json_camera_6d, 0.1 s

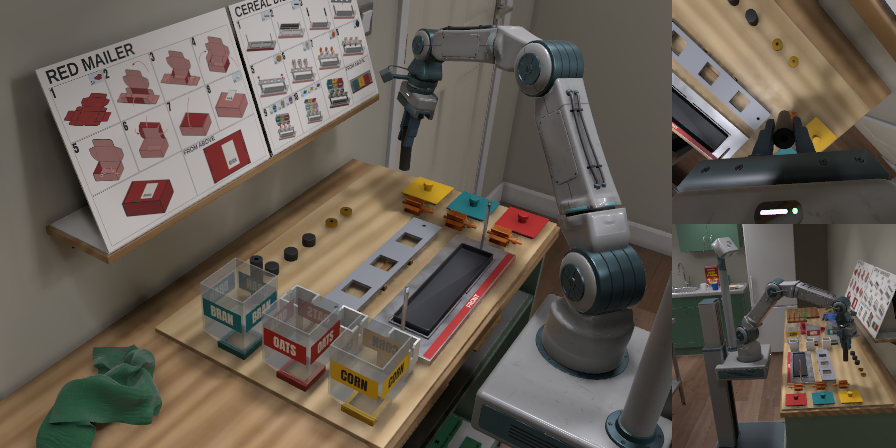R 163 -199 1709, -21 85 48, -28 -52 81, 25. Base. Camera 967, 4 -84 -54
{"arm": {"position": [0.163, -0.199, 1.709], "rotation": [-0.938, -0.035, -0.344, -0.276, -0.523, 0.806], "gripper": 0.025}, "base": [0.000, 0.000, 0.000]}

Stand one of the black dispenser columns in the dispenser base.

{"arm": {"position": [0.195, -0.203, 1.673], "rotation": [-0.943, -0.044, -0.330, -0.259, -0.525, 0.811], "gripper": 0.000}, "base": [0.000, 0.000, 0.000]}
